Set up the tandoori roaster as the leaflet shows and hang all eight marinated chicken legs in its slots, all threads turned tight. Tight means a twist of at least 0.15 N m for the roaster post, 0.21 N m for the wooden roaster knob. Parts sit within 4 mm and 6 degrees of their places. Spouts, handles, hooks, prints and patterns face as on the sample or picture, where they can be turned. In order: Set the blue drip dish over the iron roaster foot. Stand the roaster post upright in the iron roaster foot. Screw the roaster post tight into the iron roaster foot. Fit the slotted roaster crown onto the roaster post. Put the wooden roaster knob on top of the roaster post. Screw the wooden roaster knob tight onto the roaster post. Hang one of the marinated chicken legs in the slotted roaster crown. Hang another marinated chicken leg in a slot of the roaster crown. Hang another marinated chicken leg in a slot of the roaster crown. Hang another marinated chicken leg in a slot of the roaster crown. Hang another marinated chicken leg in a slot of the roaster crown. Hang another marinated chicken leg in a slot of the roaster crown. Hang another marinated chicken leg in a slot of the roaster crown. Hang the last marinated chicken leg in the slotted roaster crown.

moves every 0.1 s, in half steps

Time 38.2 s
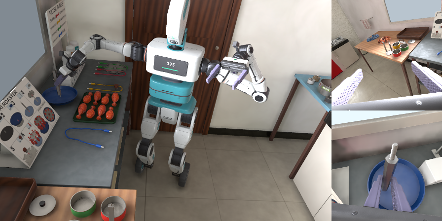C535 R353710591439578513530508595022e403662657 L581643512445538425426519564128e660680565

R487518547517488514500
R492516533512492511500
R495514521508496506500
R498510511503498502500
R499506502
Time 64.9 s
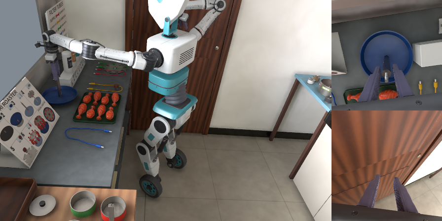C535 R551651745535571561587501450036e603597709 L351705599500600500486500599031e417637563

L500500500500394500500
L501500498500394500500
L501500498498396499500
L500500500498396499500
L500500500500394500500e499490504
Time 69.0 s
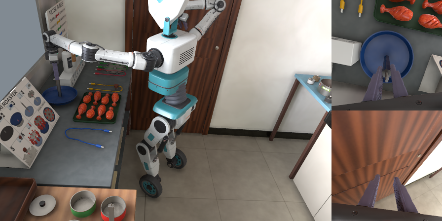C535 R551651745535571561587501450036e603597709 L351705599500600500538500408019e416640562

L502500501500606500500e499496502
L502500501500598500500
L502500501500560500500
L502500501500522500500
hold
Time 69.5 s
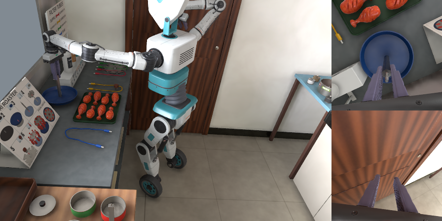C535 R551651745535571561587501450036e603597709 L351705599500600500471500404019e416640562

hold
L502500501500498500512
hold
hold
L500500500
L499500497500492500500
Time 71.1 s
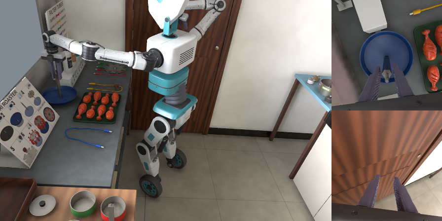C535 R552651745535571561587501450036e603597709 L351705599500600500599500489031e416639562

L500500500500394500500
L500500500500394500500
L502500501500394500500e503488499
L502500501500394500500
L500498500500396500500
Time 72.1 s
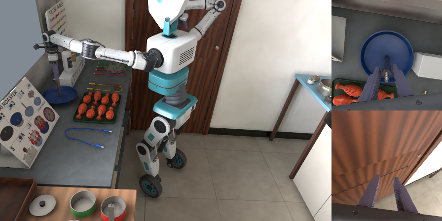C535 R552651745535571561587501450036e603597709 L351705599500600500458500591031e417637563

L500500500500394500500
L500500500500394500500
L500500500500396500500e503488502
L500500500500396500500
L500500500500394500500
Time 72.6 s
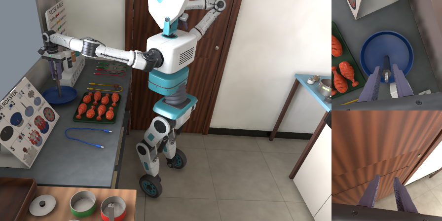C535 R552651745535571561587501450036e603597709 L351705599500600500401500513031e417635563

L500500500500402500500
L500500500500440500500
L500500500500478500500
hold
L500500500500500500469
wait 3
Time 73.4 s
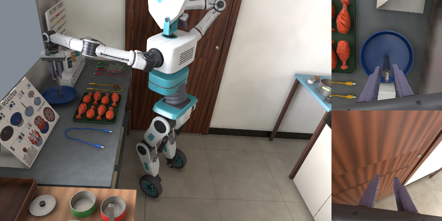C535 R552651745535571561587501450036e603597709 L351705599500600500403500476031e417635563

hold
hold
hold
hold
L500500500500508500500
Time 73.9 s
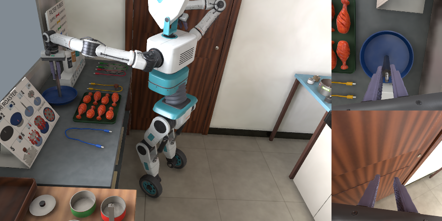C535 R552651745535571561587501450036e603597709 L351705599500600500403500476019e417635563

L500500500500546500500
L500500500500586500500
L500500500500602500500
L500500500500604500500
L500500500500606500500
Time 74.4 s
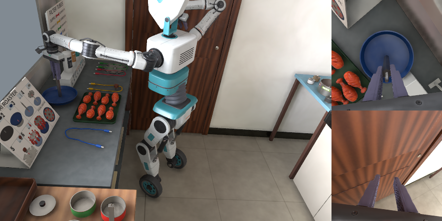C535 R552651745535571561587501450036e603597709 L351705599500600500417500556019e417636563

L500500500500606500500
L500500500500606500500
L500500500500606500500e502496501
L500500500500606500500
L500500500500606500500
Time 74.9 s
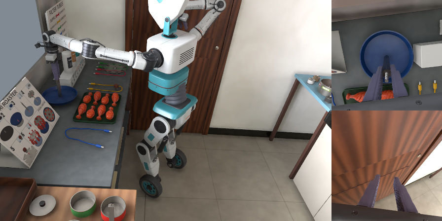C535 R552651745535571561587501450036e603597709 L351705599500600500493500600019e417637563

L500500500500604500500
L499500502500604500500
L499500502500606500500
L499500502500606500500
L499500502500606500500
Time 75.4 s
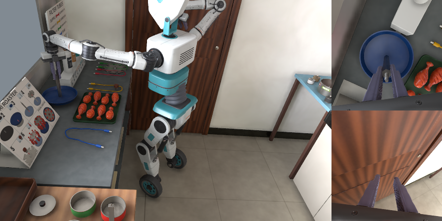C535 R552651745535571561587501450036e603597709 L351705599500600500586500551019e416638562

L499500502502606501500
L499500502502606501500
L499500502500606500500
L501500503500606500500e500500500
L501500503500606500500
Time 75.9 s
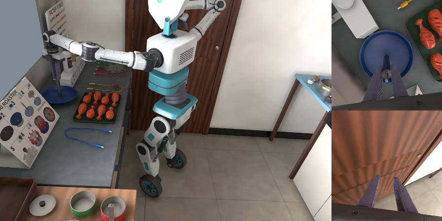C535 R551651745535571561587501450036e603597709 L351705599500600500589500454019e416639562

L501500503501606498500
L502500501501606498500
L502500501501606498500
L502500501501606498500
L502500501501606498500e501496503
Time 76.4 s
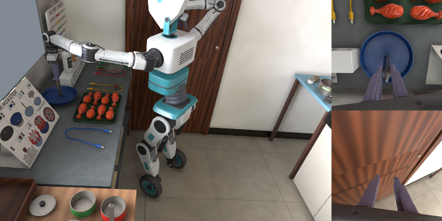C535 R551651745535571561587501450036e603597709 L351705599500600500519500402019e416641562

L502500501501598498500
L502500501501560498500
L502500501501522498500
hold
hold
L502500501501498498512
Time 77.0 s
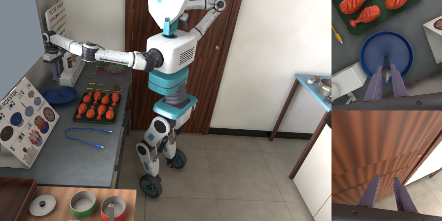C535 R551651745535571561587501450036e603597709 L351705599500600500471500404019e416640562

hold
hold
hold
hold
L501500498500500500500
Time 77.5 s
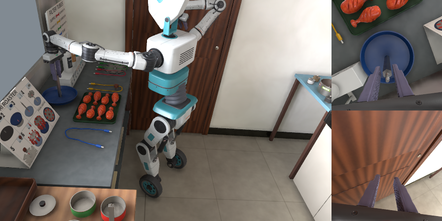C535 R552651745535571561587501450036e603597709 L351705600500600500472500404031e416640562

L499500497500494500500
L498500499500456500500
L500500500500416500500
L500500500500398500500
L500500500500394500500
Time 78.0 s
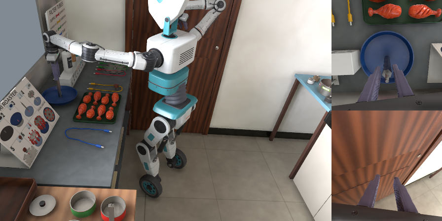C535 R552651745535571561587501450036e603597709 L351705599500600500524500403031e416640562

L500500500500394500500
L500500500500394500500
L500500500500394500500e501492503
L500500500500394500500
L500500500500396500500
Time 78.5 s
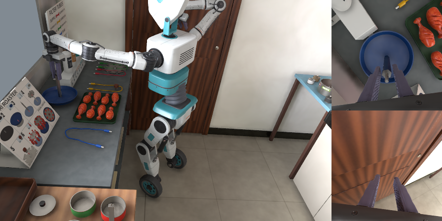C535 R551651745535571561587501450036e603597709 L351705599500600500592500460031e416639562

L500500500500396500500
L500500500500394500500
L500500500500394500500
L500500500500394500500
L500500500500394500500e502492501
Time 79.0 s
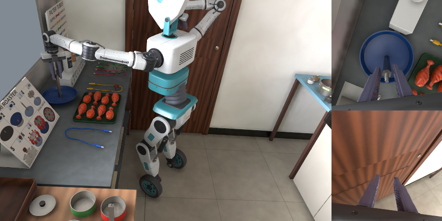C535 R552651745535571561587501450036e603597709 L351705599500600500583500556031e416639563

L500500500500396500500
L500500500500396500500
L500500500500394500500
L500500500499394502500
L500500500499394502500
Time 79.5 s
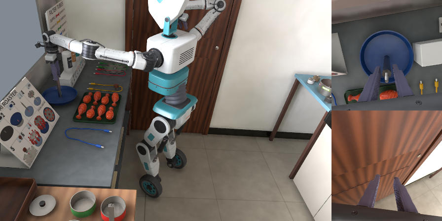C535 R551651745535571561587501450036e603597709 L351705599500600500488500599031e416637563

L500500500500394500500e503488502
L500500500500394500500
L500498500500394500500
L500500500500396500500
L500500500500396500500
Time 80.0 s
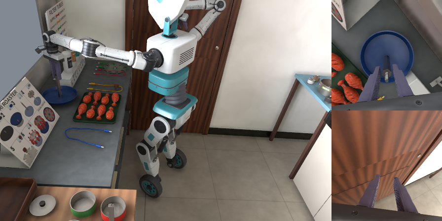C535 R552651745535571561587501450036e603597709 L351705599500600500409500542031e417635563

L500500500500394500500
L500500500500402500500
L500500500500440500500
L500500500500478500500
hold
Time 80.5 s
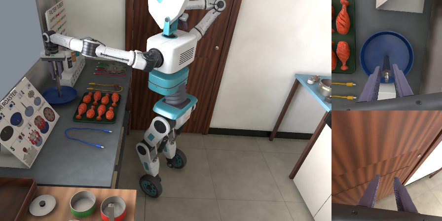C535 R552651745535571561587501450036e603597709 L351705599500600500403500476031e417635563

L500500500500502500469
hold
hold
hold
hold
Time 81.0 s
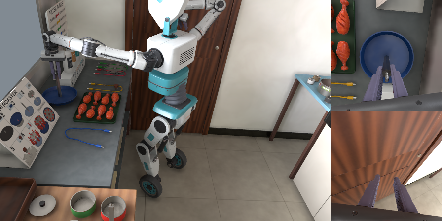C535 R552651745535571561587501450036e603597709 L351705599500600500403500477019e417635563

hold
L500502500500506500500
L500502500500540500500
L500502500500578500500
L500502500500594500500
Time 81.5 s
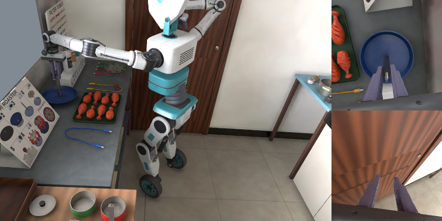C535 R552651745535571561587501450036e603597709 L351705599500600500400500498019e417636563

L500502500500598500500
L500502500500598500500
L500502500500598500500
L500502500500598500500e499498502
L500502500500598500500
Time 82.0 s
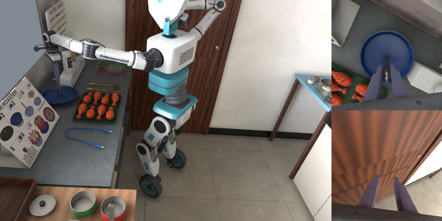C535 R552651745535571561587501450036e603597709 L351705599500600500446500584019e417637563

L500502500500598500500
L500502500500598500500
L500502500500598500500
L500502500500598500500
L500502500500598500500
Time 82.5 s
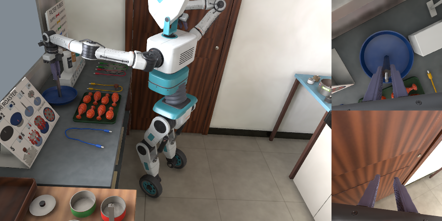C535 R552651745535571561587501450036e603597709 L351705599500600500535500594019e416638562

L499504502500600500500
L499504502500598500500
L499506502500598500500
L500506500500598500500
L501508498500598500500e499502497
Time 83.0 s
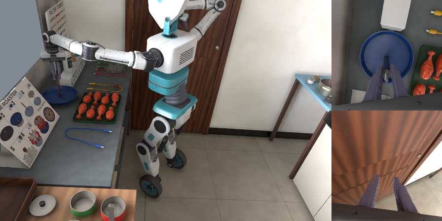C535 R552651745535571561587501450036e603597709 L351705600500600500596500527019e416639562

L500508500500598500500e501500498
L500510500500598500500e502500497
L498510499500598500500
L498512499500594500500
L498512499500572500500
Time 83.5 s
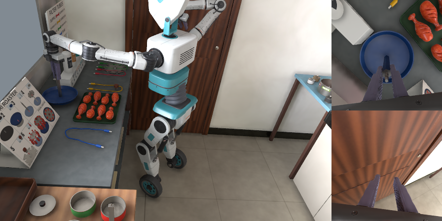C535 R552651745535571561587501450036e603597709 L351705599500600500580500440019e416639562

L498514499500546500500
L498514499500534500500
L498516499500530500500
L499516497500520500500
hold
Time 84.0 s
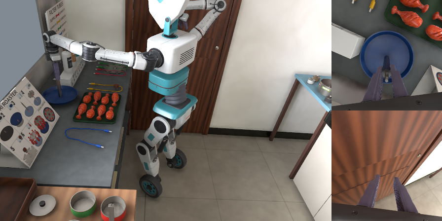C535 R552651745535571561587501450036e603597709 L351705600500600500558500418019e416640562

hold
L497518498500516500500
L497520498500528500500
L498524499500534500500
L499526497500532500500
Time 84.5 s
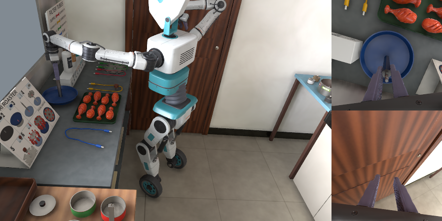C535 R552651745535571561587501450036e603597709 L351705600500600500543500410019e416640562

L498526496500520500500
hold
hold
L498522496
L498516496
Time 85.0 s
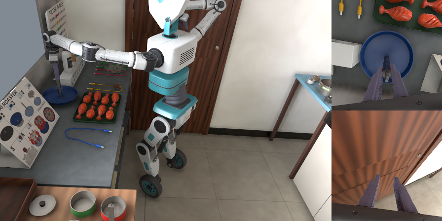C535 R552651746535571561587501450036e603597709 L351705600500600500535500406019e416640562

L498506496
L498494496
L504484491
L511474483
L524470475
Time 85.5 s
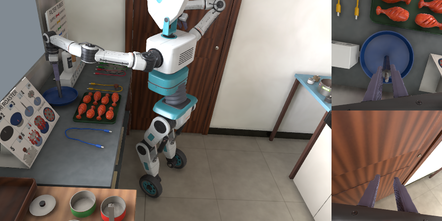C535 R551651745535571561587500450036e603598709 L353705597500600500534500406019e417640558

L530470474
L529476479500500500500
L521484487
L511490495
L506494499
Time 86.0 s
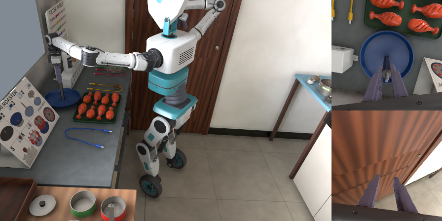C535 R551651745535571561587500450036e603597709 L358705592500600500534500406019e420640549

L504496501
L503498499
hold
hold
hold
L503498499500500500517
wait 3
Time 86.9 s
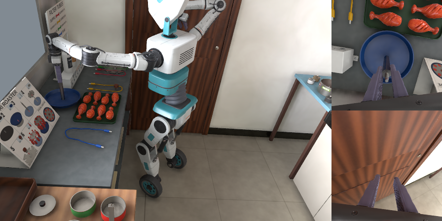C535 R551651745535571561587500450036e603597709 L358705592500600500534500406023e420640549

hold
hold
hold
hold
hold
L500494500
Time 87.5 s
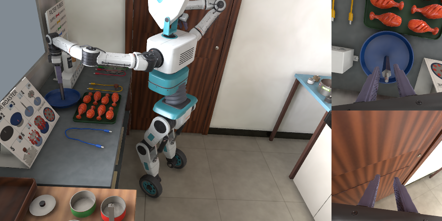C535 R552651745535571561587501450036e603597709 L358705592500600500534500406036e420640549

L500484500
L500470500
L502460501
L505454511501496498500
L511456522504494498514e500476510
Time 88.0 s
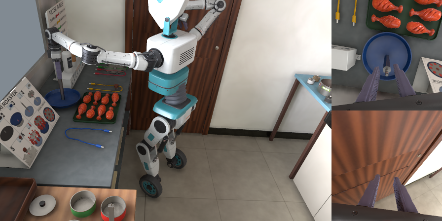C535 R552651745535571561587501450036e603597709 L359696593500600501535500406036e420637550

L519470540505490496500
L528486555508484496500
L535506572512478493500
L541520586513476492500
L545526594514474490500
